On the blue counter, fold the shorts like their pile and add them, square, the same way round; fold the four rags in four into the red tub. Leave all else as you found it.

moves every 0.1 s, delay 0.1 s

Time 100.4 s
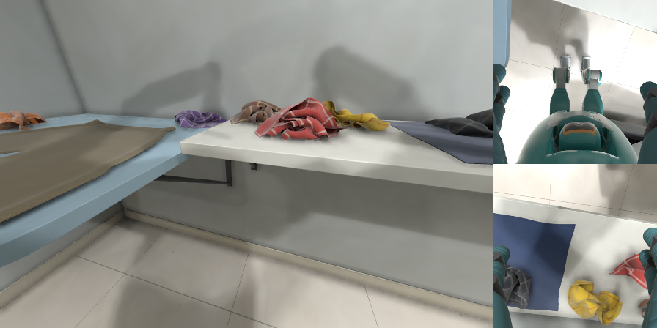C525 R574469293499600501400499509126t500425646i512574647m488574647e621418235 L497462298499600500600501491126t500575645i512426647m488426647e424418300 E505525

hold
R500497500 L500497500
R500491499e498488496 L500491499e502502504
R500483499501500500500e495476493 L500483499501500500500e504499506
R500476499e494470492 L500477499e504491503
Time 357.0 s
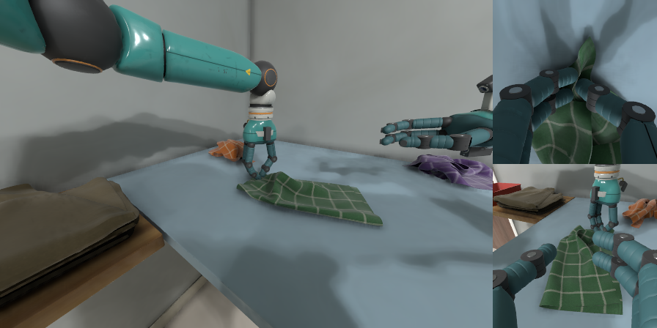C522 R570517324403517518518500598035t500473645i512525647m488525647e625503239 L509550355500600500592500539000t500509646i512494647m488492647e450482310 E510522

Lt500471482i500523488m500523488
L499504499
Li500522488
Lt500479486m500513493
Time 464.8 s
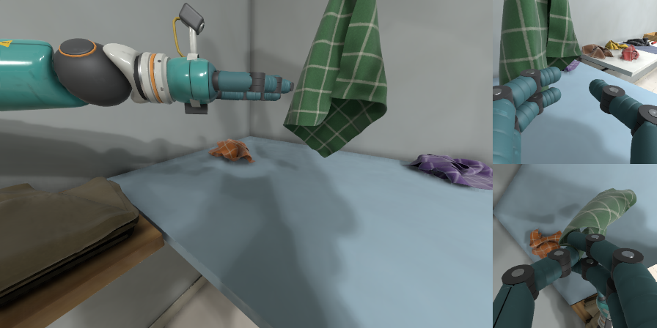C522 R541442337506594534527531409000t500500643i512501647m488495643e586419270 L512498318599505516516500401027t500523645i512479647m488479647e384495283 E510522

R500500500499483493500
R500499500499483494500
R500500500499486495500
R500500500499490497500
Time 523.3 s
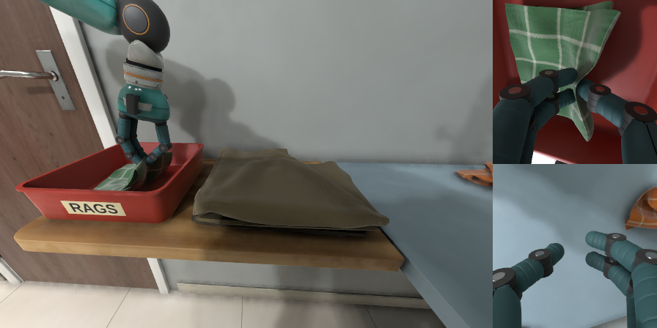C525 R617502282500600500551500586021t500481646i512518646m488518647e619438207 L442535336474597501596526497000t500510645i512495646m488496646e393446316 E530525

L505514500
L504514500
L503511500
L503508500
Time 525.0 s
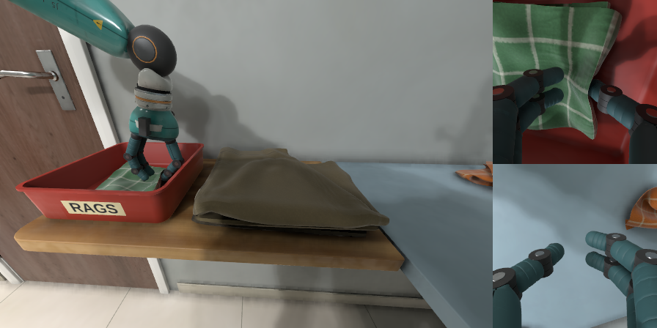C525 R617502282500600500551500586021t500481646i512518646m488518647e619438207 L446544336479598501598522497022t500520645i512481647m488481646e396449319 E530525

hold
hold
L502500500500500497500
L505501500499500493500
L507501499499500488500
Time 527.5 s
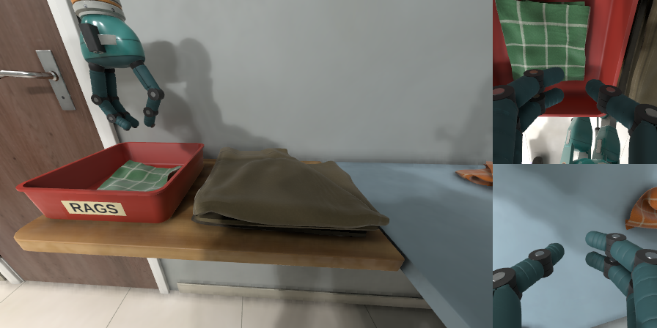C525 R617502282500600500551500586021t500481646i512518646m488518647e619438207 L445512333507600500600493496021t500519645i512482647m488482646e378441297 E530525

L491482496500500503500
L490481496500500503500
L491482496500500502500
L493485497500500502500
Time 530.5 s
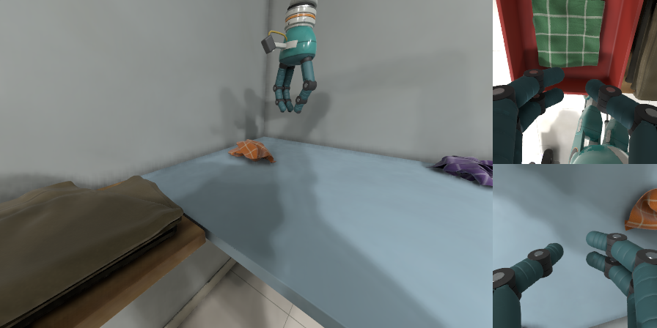C522 R529502354500600500454500589025t500478646i512520646m488520647e593438314 L391498232500600500561500579021t500519645i512482647m488482646e386441158 E475522

R498507509501485499500 L514491514500511500500
R498507510502484500500 L515491515500512500500
R499507510502484500500 L515491514500513500500
R499507510501484499500 L515490514500513500500
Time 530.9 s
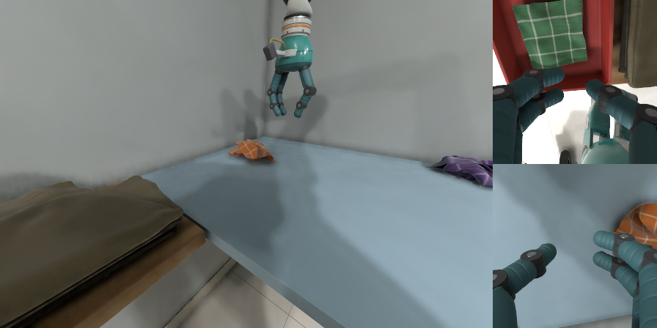C522 R528505358500600503435498576036t500473646i512526647m488526647e591440316 L397495239500600500573501568021t500519645i512482647m488482646e383440164 E475522

R498507510501484499500 L515490514500512500500
R498508510502483499500 L515491515500512500500
R498507510502483499500 L515491515500513500500
R498507509502484500500e496500502 L515491514500513500500
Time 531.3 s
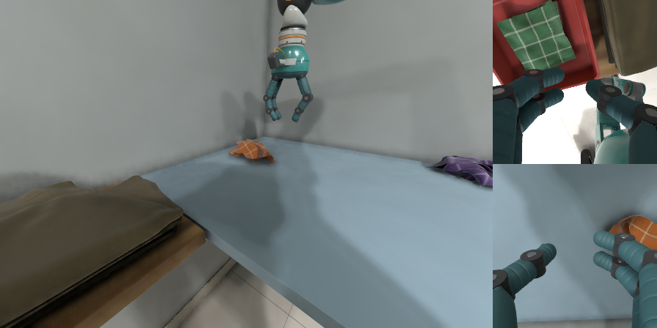C522 R527508363501600506416498554036t500473646i512526647m488526647e588443318 L404490246499600500587501550021t500519645i512482647m488482646e380438176 E475522

R498507509501484500500e497501501 L515491514500512500500
R499507510501484499500 L515490514501512500500
R499508510502484499500 L515491515500512499500e500493520
R498507510502484500500 L516492516500512499500
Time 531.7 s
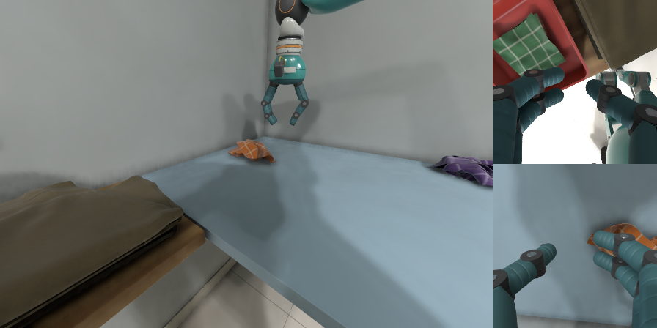C522 R527511367500600507406498534036t500473646i512526647m488526647e586444318 L410486252499600500594501535021t500519645i512482647m488482646e380437183 E475522

R498507510502484500500 L517493518500511500500
R499508510501484499500 L519496521500509500500
R498507510501483499500 L521497524500508500500
R498507510502483499500 L522498525500507500500
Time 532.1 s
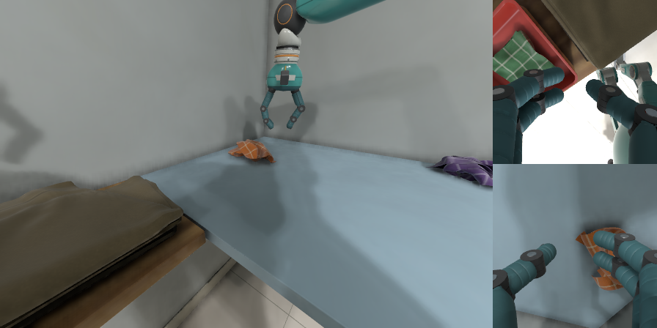C522 R526514371499600510401498510036t500473646i512526647m488526647e585446320 L418484260500600500598500520021t500519645i512482647m488482646e380434195 E475522

R499507510502484499500 L522498525501507500500
R499507510502484500500 L522498525501507500500e509495532
R498507510501484500500 L522498525500507500500e511494532
R498508509501484499500 L523499525500507500500
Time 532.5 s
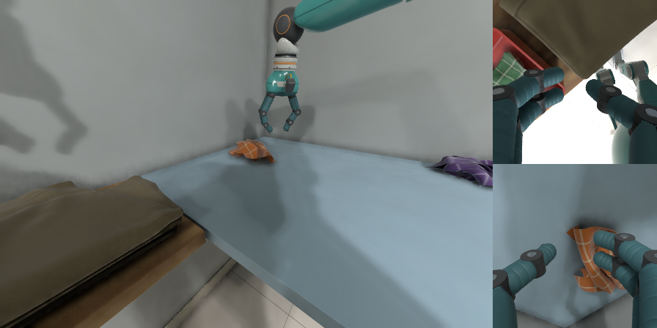C522 R525517376497599512401499484036t500473646i512526647m488526647e583449321 L427483272499600500600501509021t500519645i512482647m488482646e383432210 E475522

R498509510502485499500 L522499524500507500500
R497520514501490500500 L522498524500507500500
R496530516e484515506 L521498524501507500500
R496530514 L517499520501505499500
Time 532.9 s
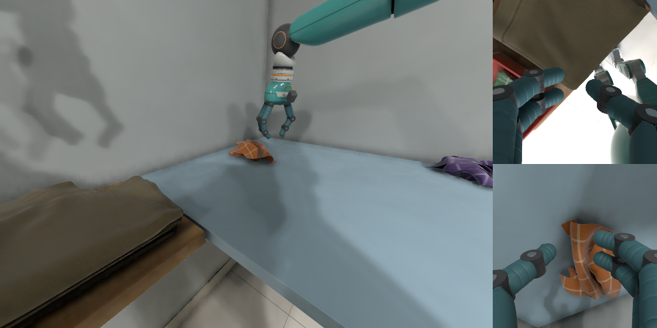C522 R523527382495599512406500467036t500473646i512526647m488526647e578455323 L438482285499600500600501497021t500519645i512482647m488482646e390431228 E475522

R497521511501500500500 L512499513500504499500
R499511505 L506500506500502500500
hold
hold
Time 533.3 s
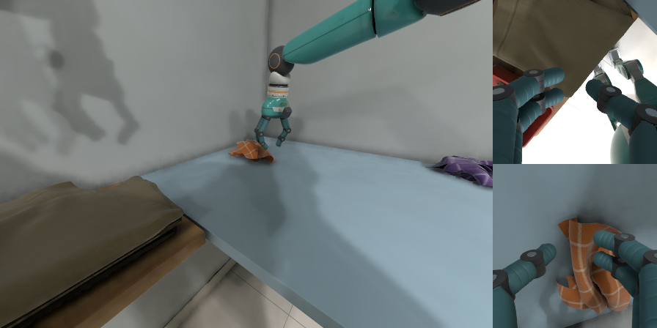C522 R523533385495599513406500466036t500473646i512526647m488526647e575458324 L441482288499600500600501493021t500519645i512482647m488482646e393432232 E475522

L500500500
hold
hold
R500503501
R499506502
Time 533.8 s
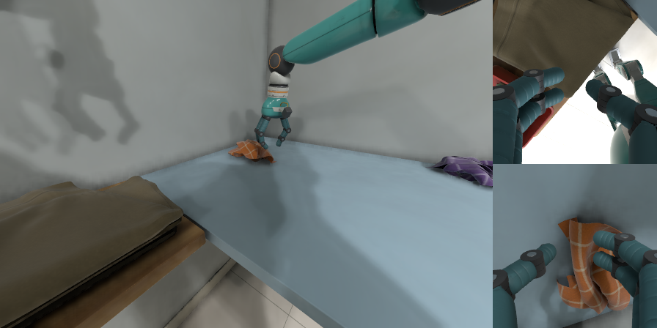C522 R523533385495599513406500467036t500473646i512526647m488526647e575458324 L441482288500600500600500493021t500519645i512482647m488482646e393432232 E475522

R499510503
R498513504
R498514505
R498514505
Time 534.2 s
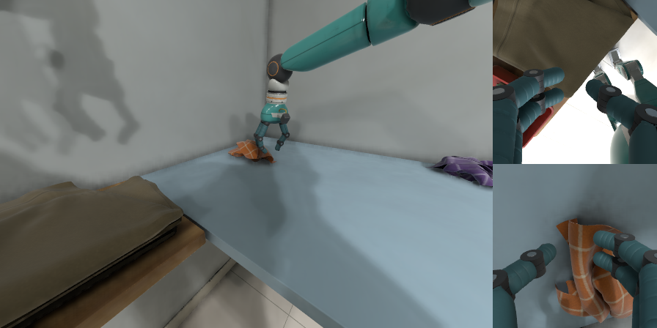C522 R522537387495599513406500467036t500473646i512526647m488526647e573461324 L441482288500600500600500493021t500519645i512482647m488482646e393432232 E475522

R499514503
R500514502500500500500
R500511502
R500508501
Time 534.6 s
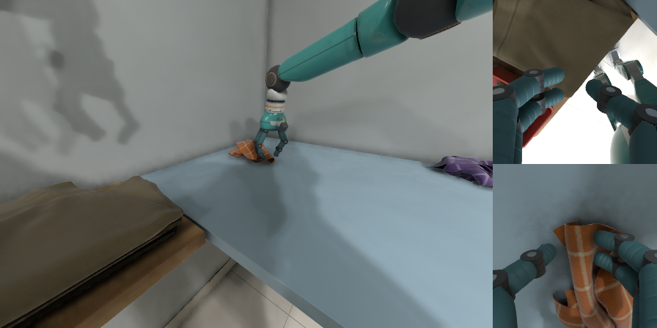C522 R522544388495599513406500467036t500473646i512526647m488526647e570465325 L441482288500600500600501493021t500519645i512482647m488482646e393432232 E475522

R499504501
R500501500
hold
hold
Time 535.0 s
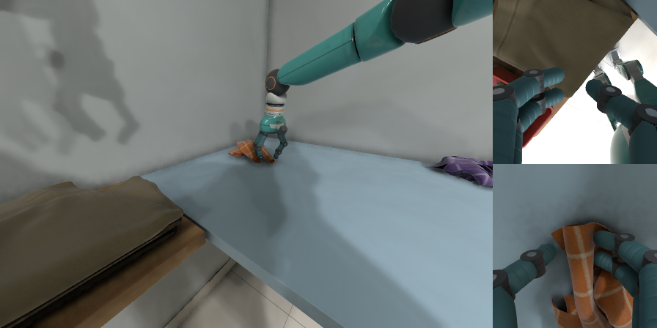C522 R522545388495599513406500467036t500473646i512526647m488526647e569467325 L441482288500600500600500493021t500519645i512482647m488482646e393432232 E475522

Rt500504500i500496500m500496500
Rt500505500i500495500m500495500
Rt500505500i500495500m500495500
Rt500505500i500495500m500495500
Rt500505500i500495500m500495500
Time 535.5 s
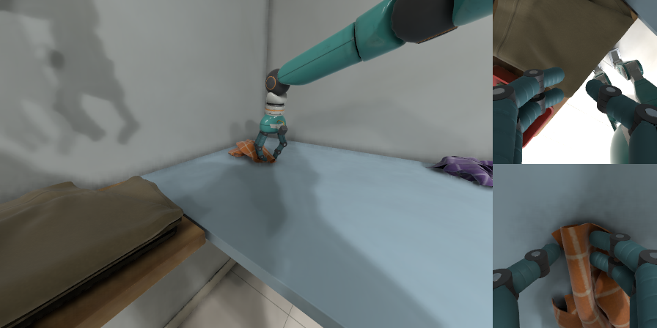C522 R522545388495599513406500467027t500478646i512521647m488521647e569467325 L441482288500600500600500493021t500519645i512482647m488482646e393432232 E475522

Rt500505500i500495500m500495500
Rt500505500i500495500m500495500
Rt500505500i500495500m500495500
Rt500505500i500495500m500495500
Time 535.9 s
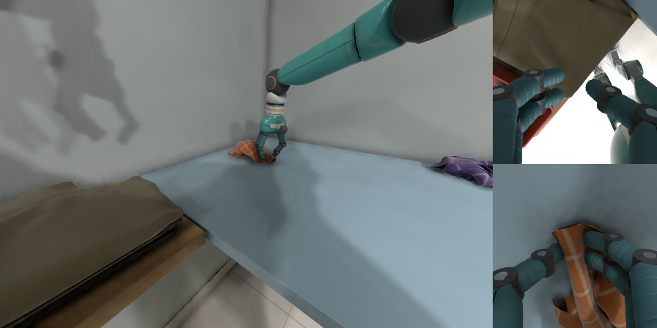C522 R522545388495599513406500467015t500484646i512516647m488516647e569467325 L441482288500600500600500493021t500519645i512482647m488482646e393432232 E475522

Rt500505500i500495500m500495500
Rt500505500i500495500m500494500
Rt500505500i500495500m500494500
Rt500505500i500495500m500494500
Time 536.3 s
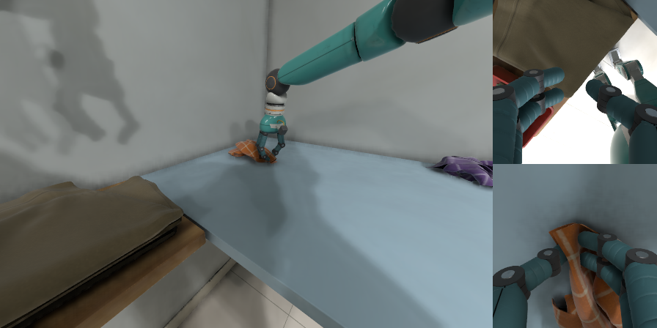C522 R522545388495599513406500467004t500489646i512510647m488510647e569466325 L441482288500600500600500493021t500519645i512482647m488482646e393432232 E475522

Rt500505500i500495500m500494500
Rt500505500i500494500m500494500
Rt500506499i500494499m500493499
Rt500503499i500495499m500496499
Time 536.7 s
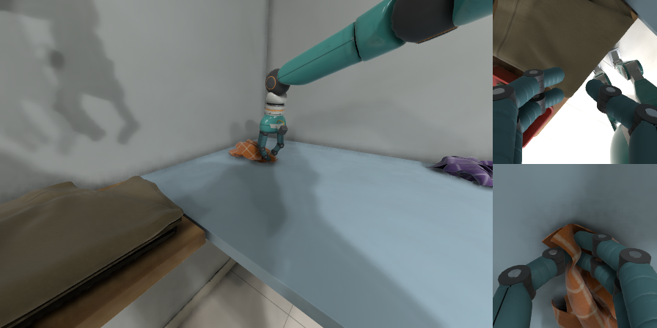C522 R522545388495599513406500467000t500493647i512507648m488506648e569466325 L441482288500600500600500493021t500519645i512482647m488482646e393432232 E475522

Rt500514493i500489494m500488494
Rt500524486i500480490m500480489
Rt500531480i500475486m500474485
Rt500531480
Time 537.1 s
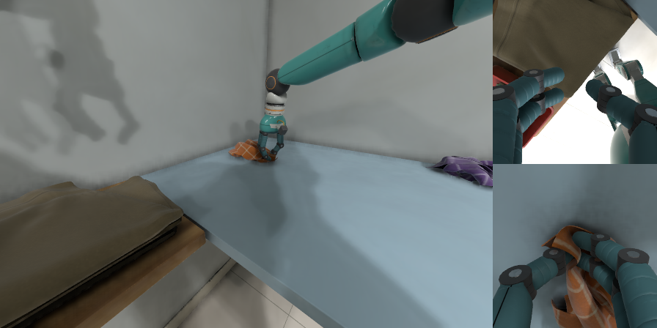C522 R522545388495599513406500467000t500494646i512505647m488504647e569466325 L441482288500600500600500493021t500519645i512482647m488482646e393432232 E475522

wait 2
R499492500
R498483499
R497473498e503482500
R496467497
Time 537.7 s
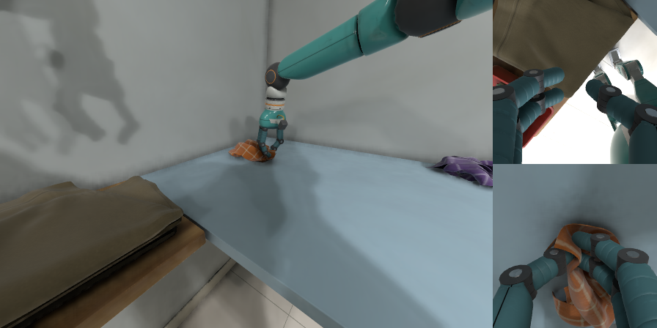C522 R521540388495599513406500467000t500494646i512505647m488504647e570465325 L441482288500600500600500493021t500519645i512482647m488482646e393432232 E475522

R496463496
R496462497
R496464497
R496463496
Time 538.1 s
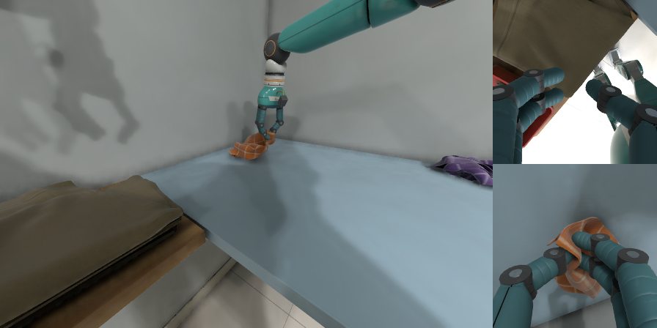C522 R518524389495599513405500469000t500494646i512505647m488504647e569457325 L438482293500600500600500491021t500519645i512482647m488482646e388432238 E475522

R494464494500501500500e500481497
R493465492500502500500e500480496
R492466490501503501500e502481496
R492467489501503501500
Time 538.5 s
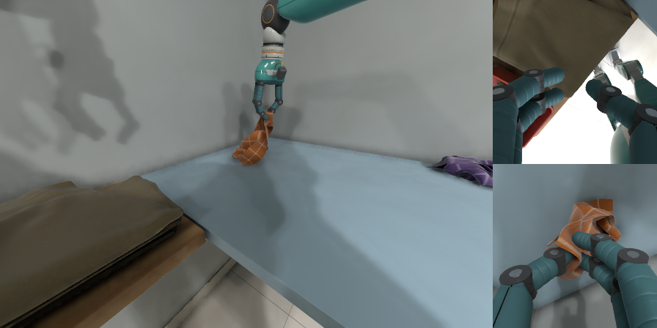C522 R517508383495599514405500468000t500494646i512505647m488504647e572448323 L441482288500600500600500493021t500519645i512482647m488482646e393431232 E475522

R492465489501503501500
R491466489501503501500
R491466489501503502500
R491466489500503502500
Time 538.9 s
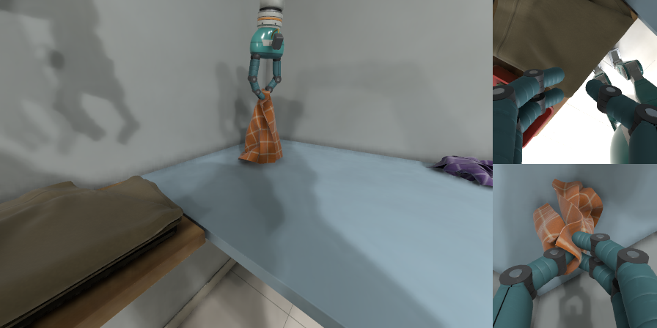C522 R513492378494599516404498473000t500494646i512505647m488504647e573441321 L441482288500600500600500493021t500519645i512482647m488482646e393431232 E475522

R491466488500503501500
R491466488501503501500e496482494
R491466488501503501500
R491466488501503501500
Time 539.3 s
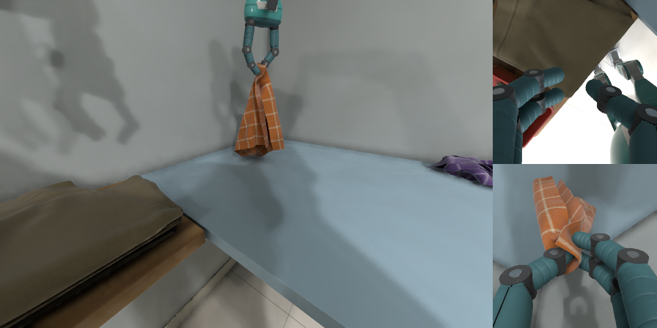C522 R509477373492598517403496477000t500494646i512505647m488504647e572434319 L441482288500600500600500493021t500519645i512482647m488482646e393431233 E475522

R488469486501503502500
R486473484501504502500
R483476480502504502500
R480478477502504502500
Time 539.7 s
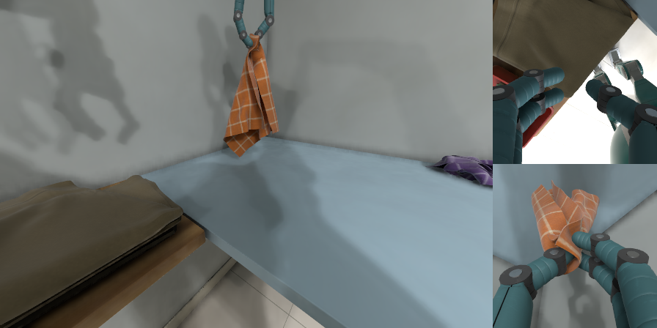C522 R502465369491598520401494485000t500494646i512505647m488504647e567429318 L438482293500600500600500491021t500519645i512482647m488482646e388432238 E475522

R479480476502504502500e492486494
R479480476502504502500e492485493
R480480477502505502500
R479481477502504502500
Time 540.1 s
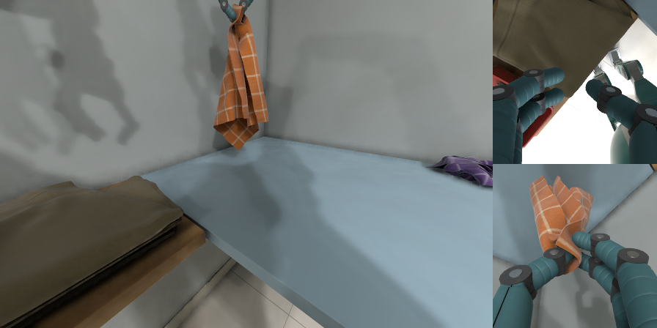C522 R495454355489597523401491489000t500494646i512505647m488504647e567422314 L441481288500600500600500493021t500519645i512482647m488482646e393431232 E475522

R479481477502504503500
R480480477502504503500
R484484481501503502500
R488489487501502501500
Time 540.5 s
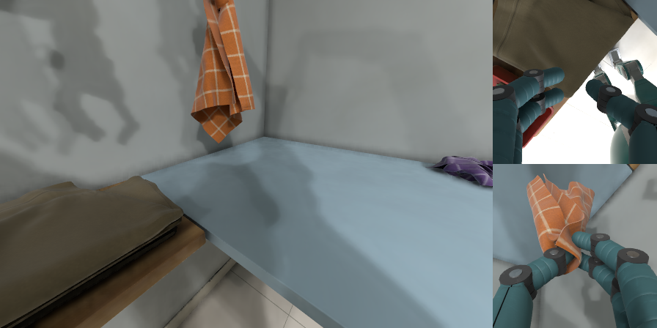C522 R486446345487595527401488495000t500494646i512505647m488504647e562417311 L441482288500600500600500493021t500519645i512482647m488482646e393432232 E475522

R494495494
R498498498500501500500
hold
hold
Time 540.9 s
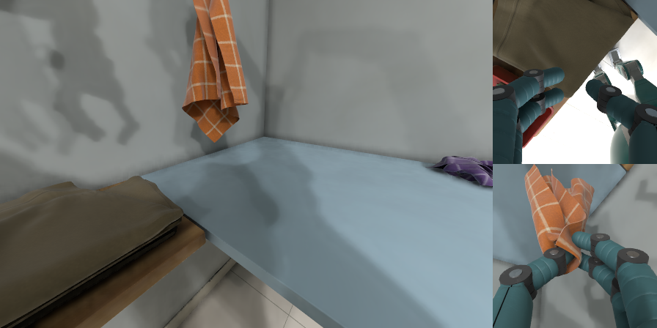C522 R484444342487595528401487497000t500494646i512505647m488504647e559415310 L441482288500600500600500493021t500519645i512482647m488482646e393432232 E475522

hold
hold
B500500496
B500500486
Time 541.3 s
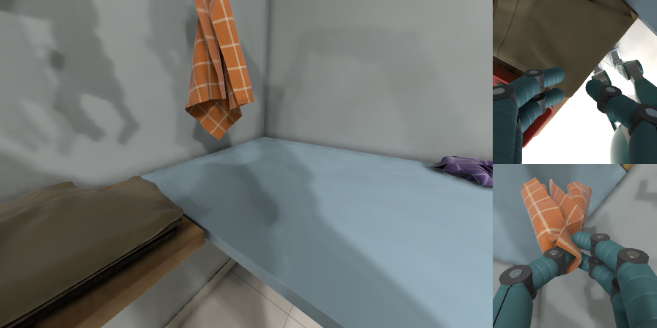C522 R484444342487595528401487497000t500494646i512505647m488504647e559415310 L441482288500600500600500493021t500519645i512482647m488482646e393432232 E475522

B500500474
R501500501 B500500461
B500500450
B500500440
